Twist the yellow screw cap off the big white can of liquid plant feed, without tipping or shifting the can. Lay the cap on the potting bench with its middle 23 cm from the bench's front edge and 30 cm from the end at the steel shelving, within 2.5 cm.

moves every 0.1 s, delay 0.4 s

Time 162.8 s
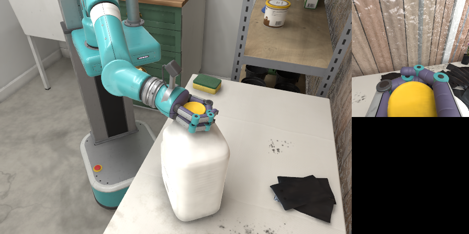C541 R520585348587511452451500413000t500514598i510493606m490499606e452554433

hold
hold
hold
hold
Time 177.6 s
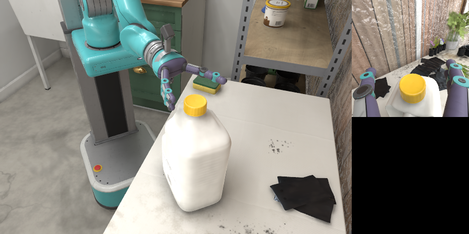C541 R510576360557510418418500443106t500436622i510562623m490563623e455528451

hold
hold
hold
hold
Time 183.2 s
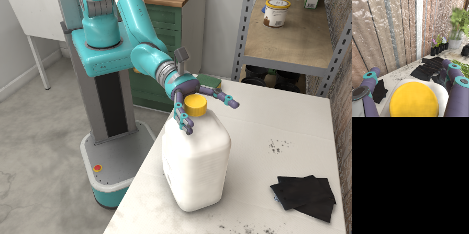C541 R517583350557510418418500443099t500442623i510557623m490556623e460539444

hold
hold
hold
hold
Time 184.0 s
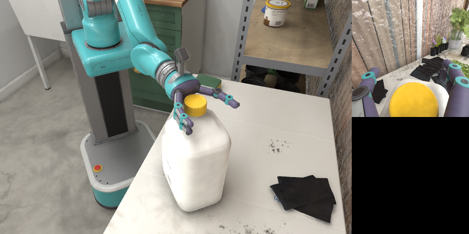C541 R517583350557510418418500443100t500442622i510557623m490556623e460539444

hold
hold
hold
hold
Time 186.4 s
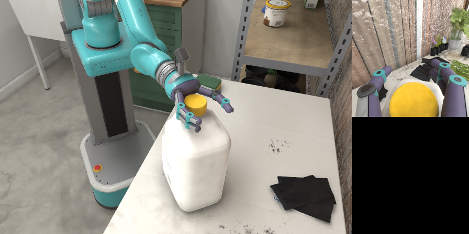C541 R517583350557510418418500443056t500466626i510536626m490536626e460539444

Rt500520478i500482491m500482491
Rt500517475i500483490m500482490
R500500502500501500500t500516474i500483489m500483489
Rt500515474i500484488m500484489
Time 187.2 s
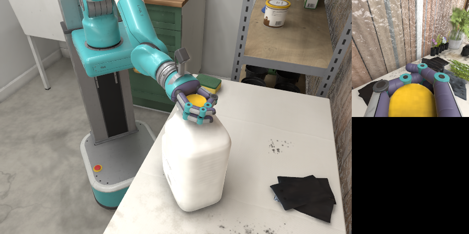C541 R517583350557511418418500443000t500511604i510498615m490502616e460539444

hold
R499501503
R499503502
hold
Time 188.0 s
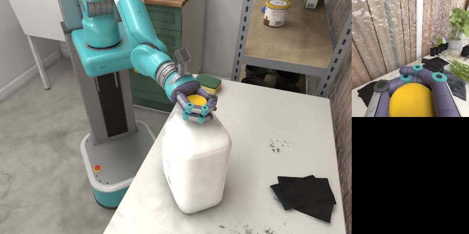C541 R517583349557511418418500443000t500512598i510492608m490497609e460539443

hold
hold
hold
Rt500513489i500493491m500490495
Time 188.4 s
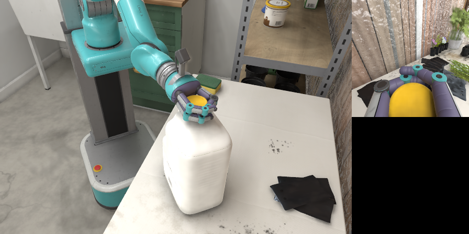C541 R517583349557511418418500443000t500512598i510492608m490497608e460540443

R500506504t500513488i500489488m500487487
hold
Ri500488487
hold
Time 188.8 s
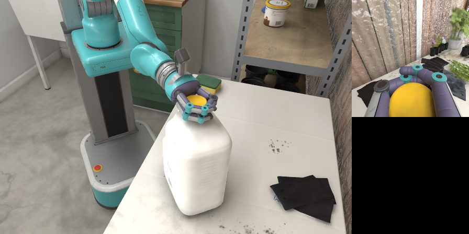C541 R517583349557511418418500443000t500512598i510492608m490497608e460539443

hold
hold
hold
hold
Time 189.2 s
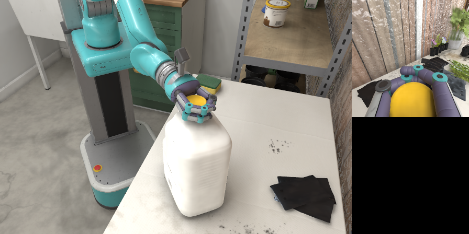C541 R517583349557511419418500443000t500513599i510493608m490498608e460539443

hold
hold
hold
hold
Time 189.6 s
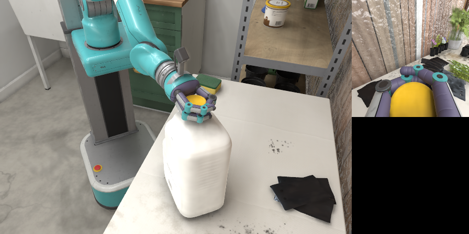C541 R517583349557511419418500443000t500513599i510493608m490498608e460539443

R501510502
R501512500499501498500
R501514500
R501516502
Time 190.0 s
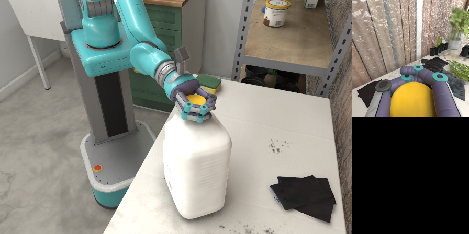C541 R517583349557511418418500443000t500513598i510493608m490498608e460539443

R502517504
hold
hold
R502517503
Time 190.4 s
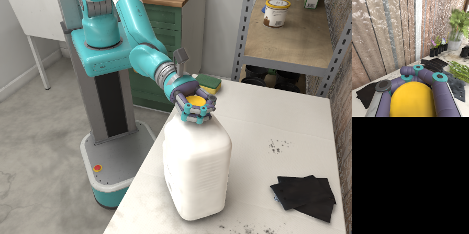C541 R516583348557510418418500443000t500513599i510493608m490498608e460540443

hold
hold
hold
hold
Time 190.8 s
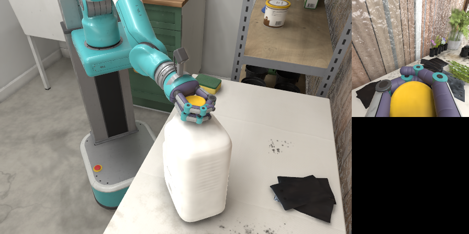C541 R516583348557510418418499443000t500513599i510493608m490498608e460540443

hold
hold
R502518504499498497500
R503517504499496497500
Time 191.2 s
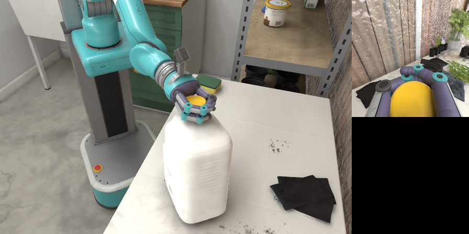C541 R516582348557511418418499443000t500513599i510493608m490498608e460540443

R503517504500496497500
R503517505500496497500
R503517505499495497500
R503517505499494498500
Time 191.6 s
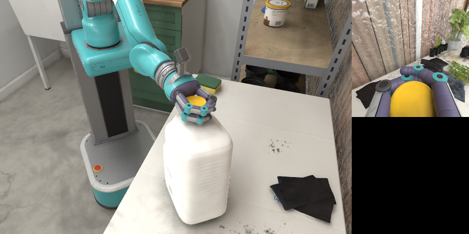C541 R517582348558510419418499442000t500514599i510493608m490498608e459541442

hold
hold
hold
hold
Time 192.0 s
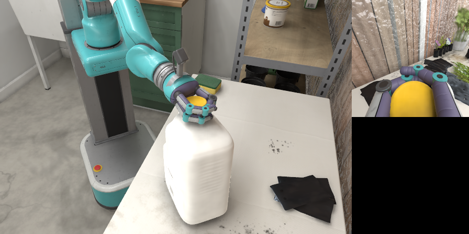C541 R517582348562510422422500438000t500514599i510493608m490498608e458541442

hold
hold
hold
hold
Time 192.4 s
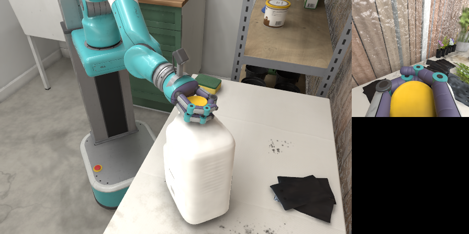C541 R518582348564510424424500435000t500514599i510493608m490498608e458541441

hold
R500512503500501498500t500507492i500492492m500491493
R499507503500502499500t500501499i500499499m500498499
R499506504500502499500t500498500i500502500m500501500
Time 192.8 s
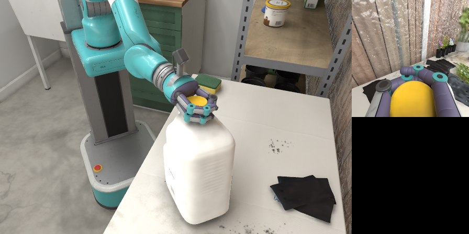C541 R518582348564510424424500435000t500514599i510493608m490498608e458541441

R499505504t500496501i500503500m500502500
Rt500495501i500504499m500502500
Rt500488507i500510503m500508504
Rt500467519i500527509m500527512
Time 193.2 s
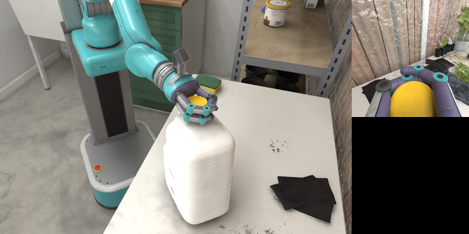C541 R518582348563512423423499437000t500513599i510493608m490499608e458540442

Rt500449522i500536513m500538513
R499502503t500441517i500542512m500556506
Rt500456507i500550502m500558494
Rt500468502i500548493m500546489
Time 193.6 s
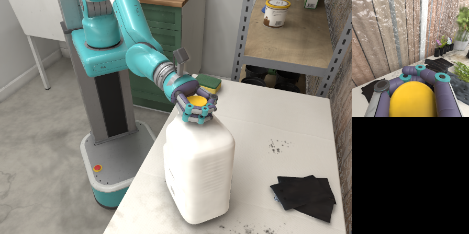C541 R517582348562511422422500437000t500511599i510497609m490501609e458540442

R500500501t500485501i500530494m500515497
Rt500491500i500505499m500492505
Ri500490504m500485508
R500500500t500499499i500490504m500489505
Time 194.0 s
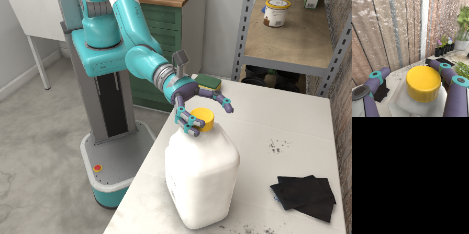C541 R517583349563511423422500437096t500449622i510552624m490566620e458540442

hold
Rm500497501
hold
hold
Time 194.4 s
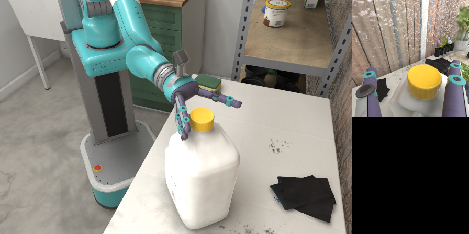C541 R517583349562511422422500437106t500436623i510565623m490567621e458540442

hold
hold
hold
hold
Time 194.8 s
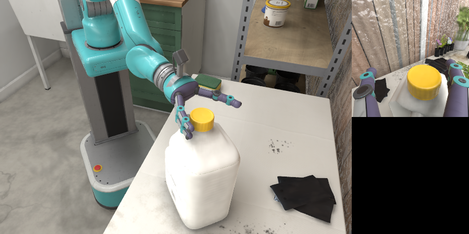C541 R517583349562511422422500437106t500437622i510562623m490563623e458540442

hold
hold
hold
hold
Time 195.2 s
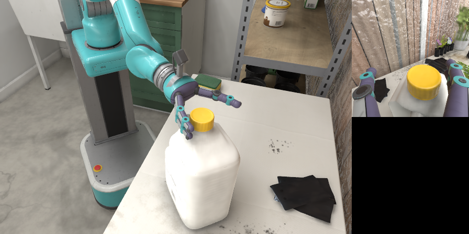C541 R517583349562511422422500438106t500437622i510562623m490563623e458540442

R500500500
hold
hold
hold
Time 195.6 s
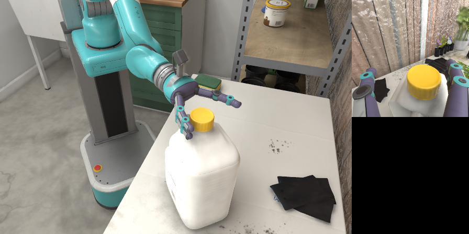C541 R517584349562511422422500438106t500437622i510562623m490563623e458540442

hold
hold
hold
hold
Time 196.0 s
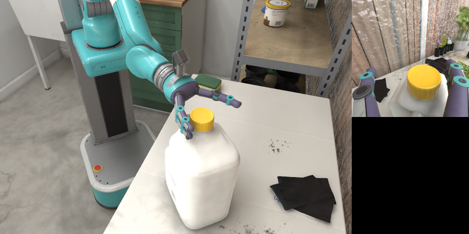C541 R517583349562511422422500437106t500437622i510562623m490563623e458540442

hold
hold
hold
hold
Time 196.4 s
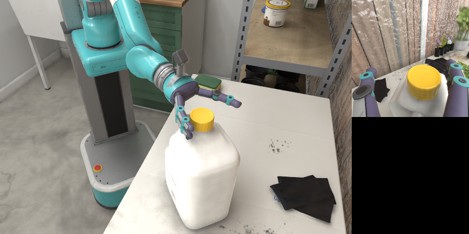C541 R517583349562511422422500437106t500437622i510562623m490563623e458540442

hold
hold
hold
hold
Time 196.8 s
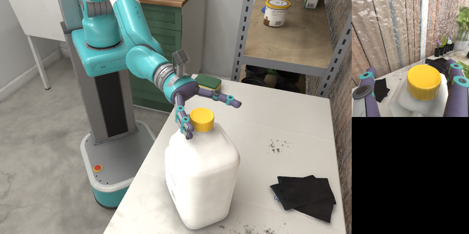C541 R517583349562511422422500437106t500437622i510562623m490563623e458540442

hold
hold
hold
hold
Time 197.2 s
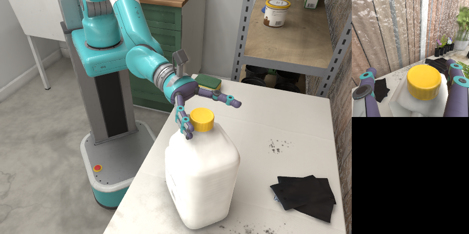C541 R517584349562511422422500437106t500437622i510562623m490563623e458540442

hold
hold
hold
hold
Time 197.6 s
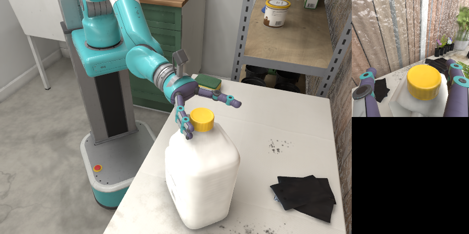C541 R517584349562511422422500437106t500437622i510562623m490563623e458540442

hold
hold
hold
hold
